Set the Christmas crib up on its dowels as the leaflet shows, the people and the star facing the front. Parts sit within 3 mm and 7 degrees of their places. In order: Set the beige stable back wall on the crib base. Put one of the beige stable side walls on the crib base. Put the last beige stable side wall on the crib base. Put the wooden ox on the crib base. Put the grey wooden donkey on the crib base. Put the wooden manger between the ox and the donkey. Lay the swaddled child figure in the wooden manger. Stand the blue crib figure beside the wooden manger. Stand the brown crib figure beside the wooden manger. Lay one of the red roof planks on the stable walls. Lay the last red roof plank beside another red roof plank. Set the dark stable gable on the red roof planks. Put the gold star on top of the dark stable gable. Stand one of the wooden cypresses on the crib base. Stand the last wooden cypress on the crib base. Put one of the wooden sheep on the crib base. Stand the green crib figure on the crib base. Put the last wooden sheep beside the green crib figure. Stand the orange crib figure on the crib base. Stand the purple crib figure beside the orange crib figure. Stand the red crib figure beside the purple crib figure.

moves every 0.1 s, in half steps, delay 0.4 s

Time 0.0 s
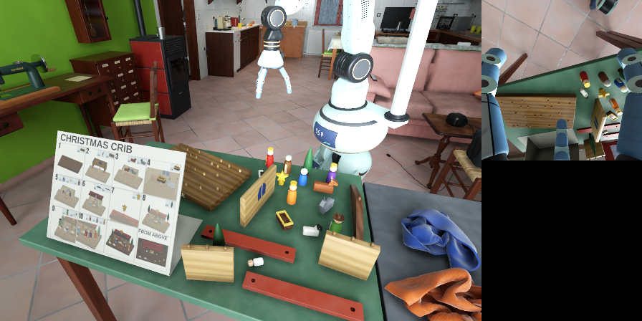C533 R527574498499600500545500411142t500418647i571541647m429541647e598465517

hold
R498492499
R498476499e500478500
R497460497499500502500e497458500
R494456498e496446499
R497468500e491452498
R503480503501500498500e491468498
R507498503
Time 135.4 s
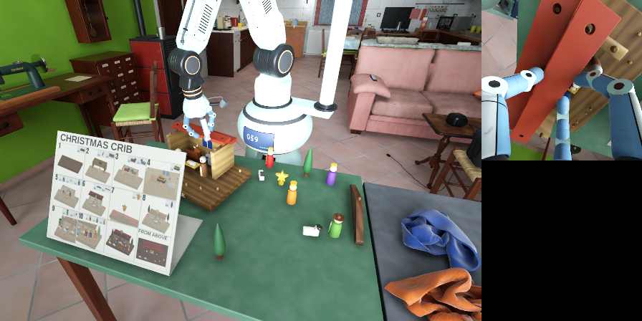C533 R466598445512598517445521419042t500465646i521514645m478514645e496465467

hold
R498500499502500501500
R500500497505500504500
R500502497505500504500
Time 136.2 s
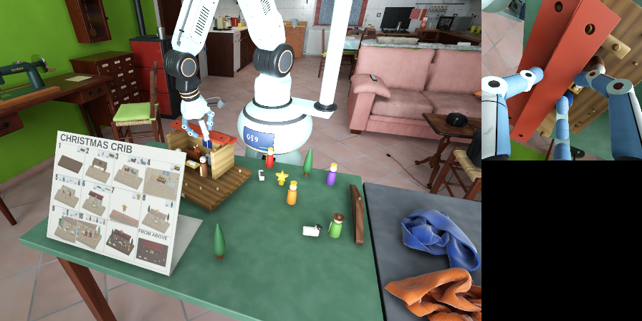C533 R466598445514596523446526420042t500465647i521514645m478514645e495466465

R502510501
R502506501
hold
R500500500
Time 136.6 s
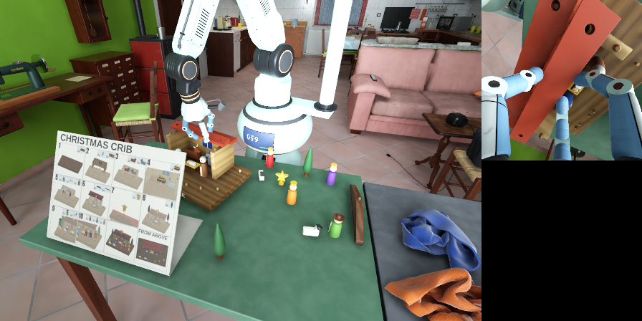C533 R466600445513596523446526420042t500465647i521514645m478514645e494467463

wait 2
Rt500506498i500496499m500496499
R500500500t500499500i499500500m501500500
Rt500498500i502501500m498501500
Rt500496500i504502500m496502500
Rt500495500i511505501m490505501
Ri512505501m490505501
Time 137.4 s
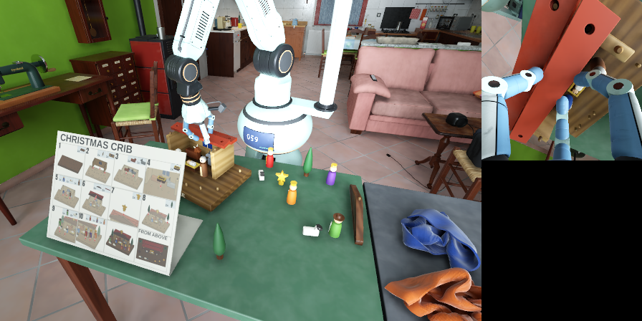C533 R466601445513596523446526420042t500464647i521514645m478514645e493468463

Rt500501500i508503501m493503501
hold
Rm498500500
Ri501500500
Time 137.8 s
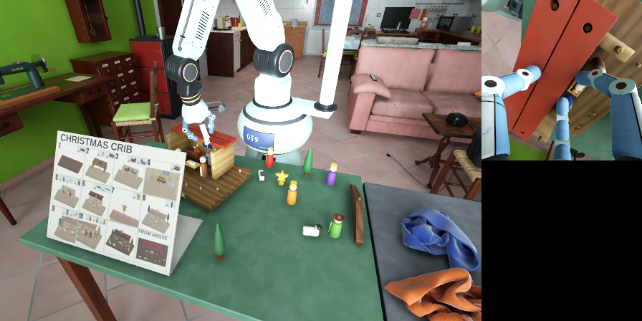C533 R466601445513596523446526420051t500460647i525516646m474516646e493468463

hold
R502500501
hold
hold
hold
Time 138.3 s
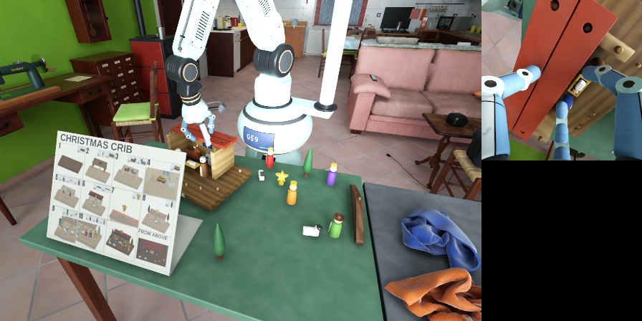C533 R466601445513596523446526420061t500461647i533519646m467519646e493468463

hold
R500480500
R500460500
R500448503
R499448502
R500468500
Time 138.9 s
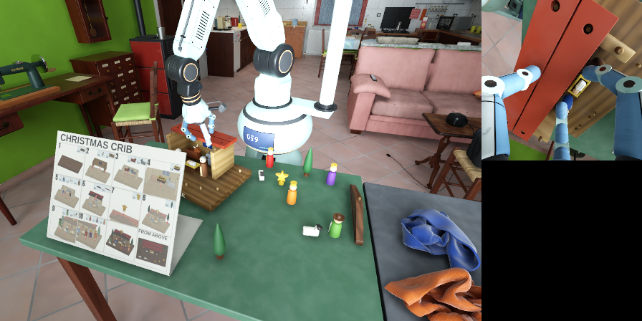C533 R466601445513596523446526420062t500461647i533519646m466519646e493468463

hold
R500500500
R500500500
B499500501
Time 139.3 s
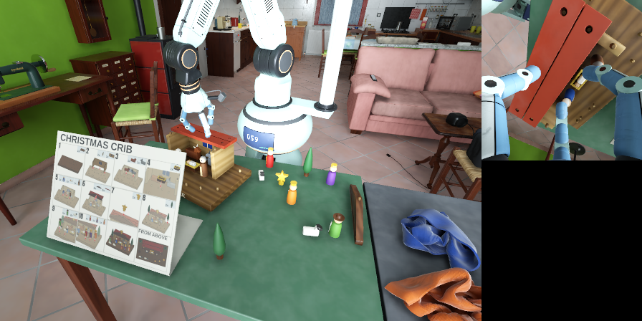C533 R466591445513597523445526420062t500461647i533519646m466519646e499463468

B497498508
B493493522
B489487539
B485482553
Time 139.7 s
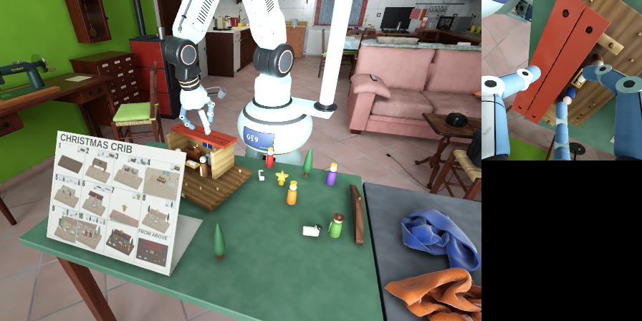C533 R466590445513596523446526420062t500461647i533519646m466519646e499463469

B482479562
B480477568
B480477570
B481478568
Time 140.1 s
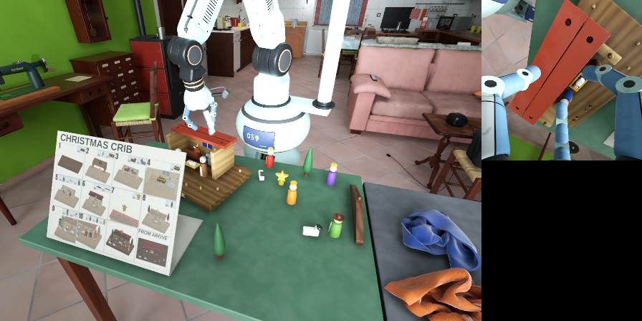C533 R470590445511596524452527416062t500461647i533519646m466519646e500463471

B482480561
B485483550
B489488538
B494493523
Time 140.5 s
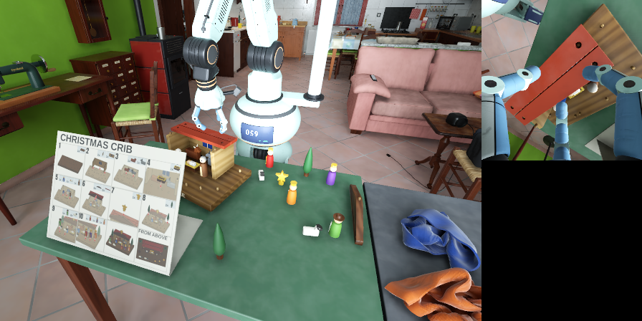C533 R478589447506596526470526408062t500461647i533519646m466519646e502463478

hold
hold
hold
hold
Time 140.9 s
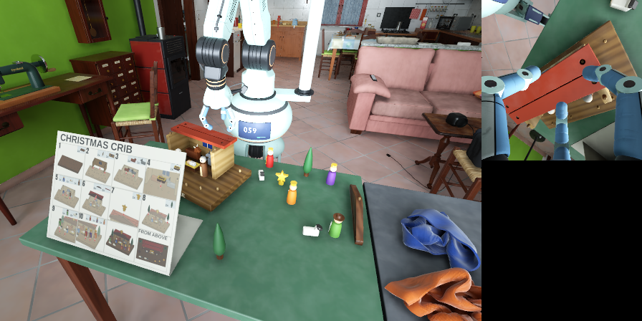C533 R482589449502596526484526405062t500461647i533519646m466519646e503463483

hold
R508494496500498500500t500505500i496498500m504498500
R519488489498496499500
R537492479498492499500t500505500i496498500m504498500
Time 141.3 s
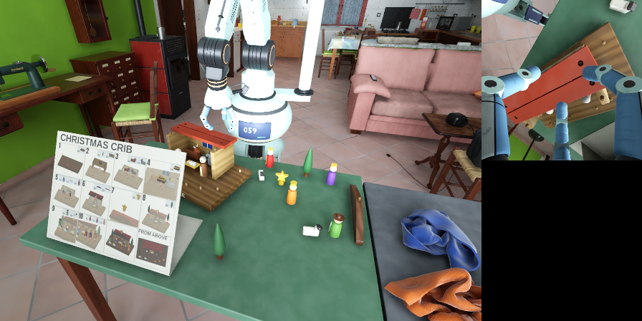C533 R483590448502596526484526405062t500461647i533519646m466519646e503463483

R555498470497486497500t500505500i496498500m504498500
R575504458497478495500t500502500m502499500
R588508448495470493500t500506498i493496498m507496498
R600512442493462492500t500502500i498499500m502499500
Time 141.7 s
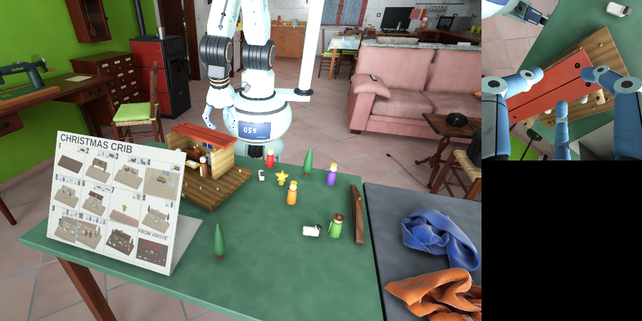C533 R485588447502597526486526404054t500465647i530518646m469518646e504462484

R609512441491456492500t500505499i495497499m505497499
R609514441491452492500t500498501i502501501m498501501
R612516441489450491500
R610518442492448491500
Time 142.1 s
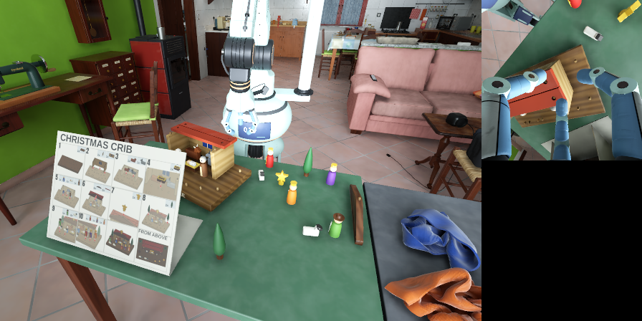C533 R502589437500597524505523403043t500470646i525515646m474515646e509463481

R612518441491446492500
R612524444491444492500
R614528448491444495500
R612530449493446497500
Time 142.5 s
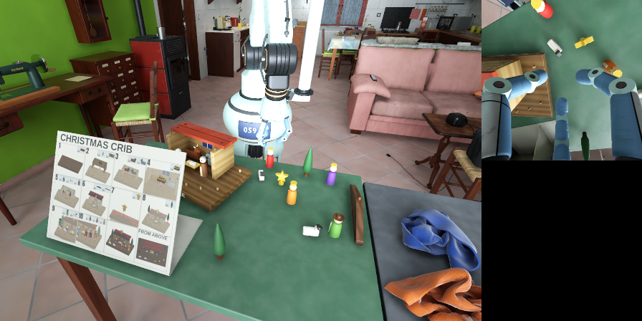C533 R526592424498599517540516410044t500470646i526515646m474515646e519467474

R612530449493450497500
R611530448493454497500
R612532446494456498500
R609536447496462499500
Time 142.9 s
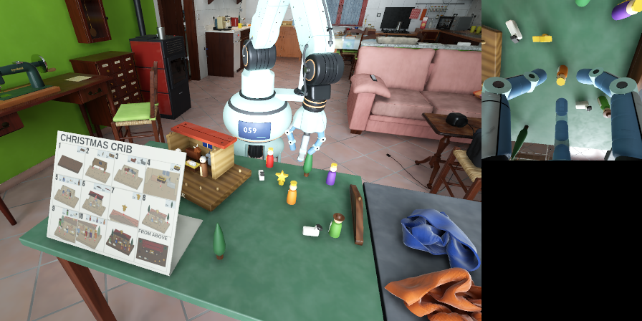C533 R550597413495599510574510433046t500469647i526515646m473516646e531474466

R602540449496470499500
R585546458496482499500
R566550466
R540550478
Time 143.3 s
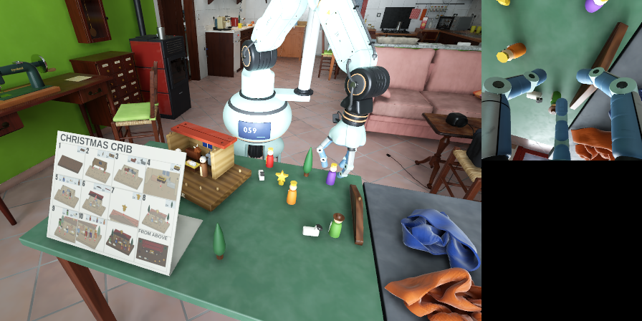C533 R575604401494600505592508461046t500469647i526515646m473516646e544485459

R519546489
R504528495
R498508499
hold
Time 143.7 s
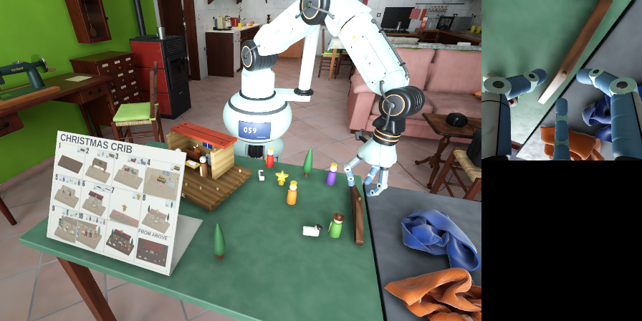C533 R592614393493600503596507472046t500469647i526515646m473516646e556501453

hold
R500516500
R500532500
R500540500
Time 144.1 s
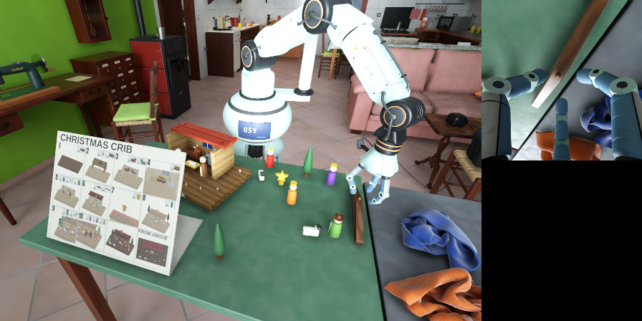C533 R593619392494600502596507471046t500469647i526515646m473516646e558506451

R500540500t500505500i496498500m504498500
R499536502
R500528500t500505500i496498500m504498500
R500514500t500505500i496497500m504498500
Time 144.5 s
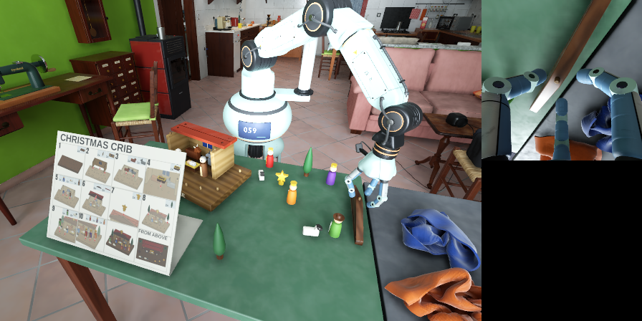C533 R593623392494600502596507471046t500469647i526515646m473516646e559508450

Rt500505500i496497500m504498500
Rt500500499i496497500m504498500
Rt500498500i496498500m504498500
Ri500501500m504497500
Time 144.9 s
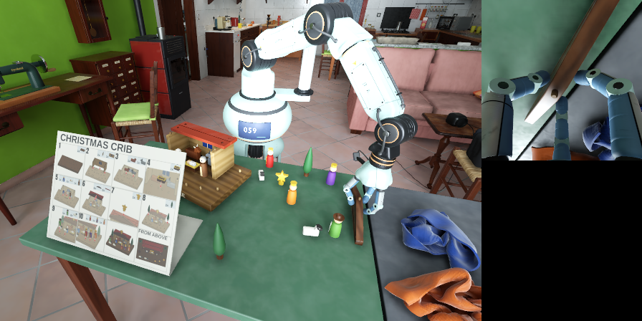C533 R593630392494600502596507471036t500474647i523513646m477514646e560513448

Ri501501500m504497500
Rm504497500
Rm504497500
Rm504497500
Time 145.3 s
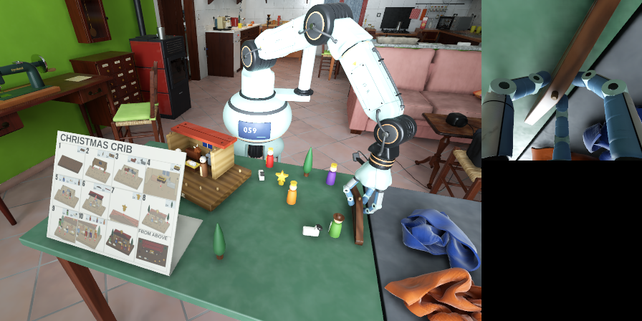C533 R593630393494600502596507471029t500475647i518510647m481511646e560513448

Rt500504499i496497498m503498498
Rt500508497i491494496m507496495
Rt500512495i486492493m511493492
Ri490494495m509492494
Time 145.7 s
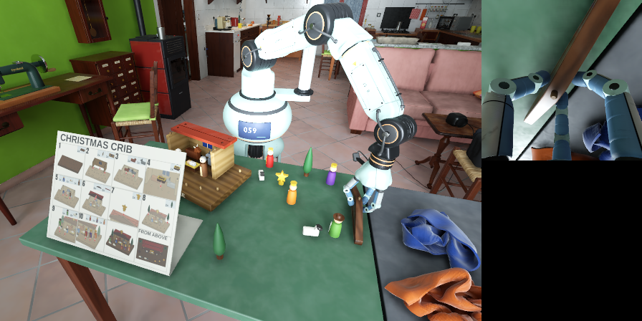C533 R593630393494600502596507471028t500474647i519512647m485509647e560513448

Rt500512495i494495497m506492496
Rt500511496i496495498m506493496
Ri497495498
hold
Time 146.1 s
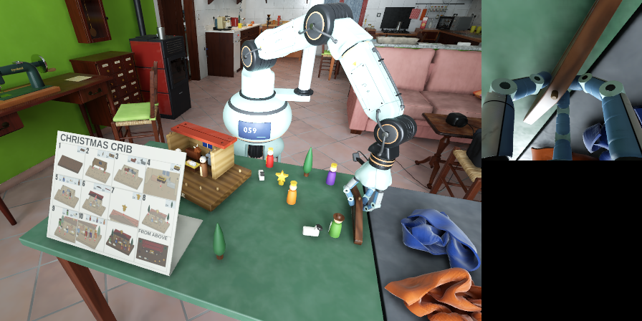C533 R593630393494600502596507471016t500477646i511508643m492508643e560513448

hold
R500480500
R500456500m504492497
R497432500
R489416504
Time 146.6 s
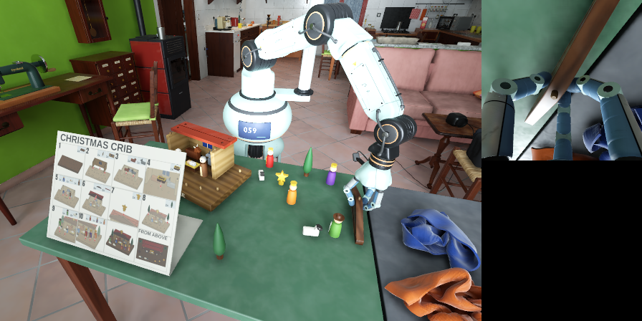C533 R593630393494600502596507471014t500477646i509508643m494508643e560513448

R471402507
R452398512
R425410520500508500500
R405432526500518500500
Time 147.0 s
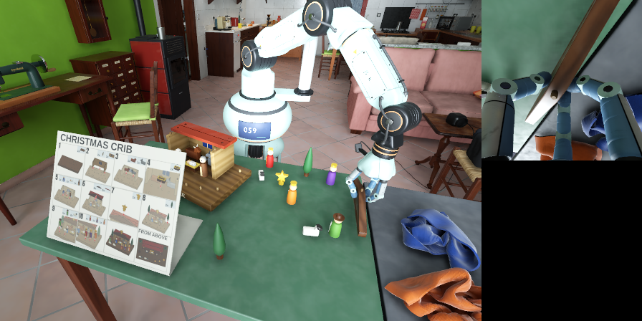C533 R592620393494600502596507471014t500477646i509508643m494508643e559508450

R390452532500530500500i498494498m503491497
R380470535500540500500
R376480536500548500500
R375484538498554499500
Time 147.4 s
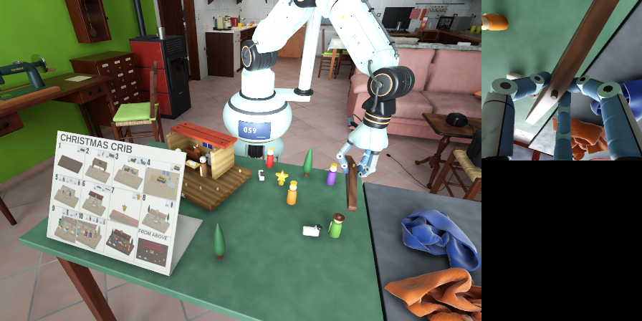C533 R577599397494600501594506465014t500477646i509508643m494508643e546487459

R373482540498560499500
R378482541501562498500
R379480542501564498500
R381480543501568498500
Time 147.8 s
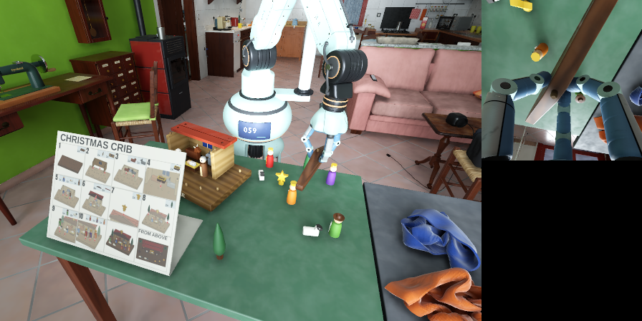C533 R554594404496600502580504440014t500476646i509507643m494507643e536477464

R381480546503568500500i498494498m502491496
R381480546503566500500
R381480546503566500500
R380480547503564500500
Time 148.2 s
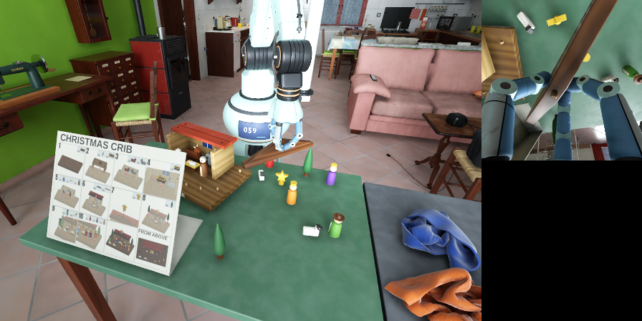C533 R527590413500600503543502410014t500476646i509507643m494507643e522468472

R379480549503560500500
R382482549504554501500m501491497
R383486547504550501500
R383490547504544501500
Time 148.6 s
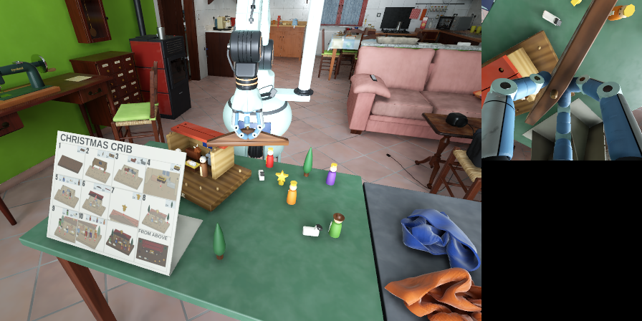C533 R502586423503600503494504400014t500476647i509507643m494507643e511463481

R388496546503532503500
R397504543502520501500
R418518535502510501500
R441530522
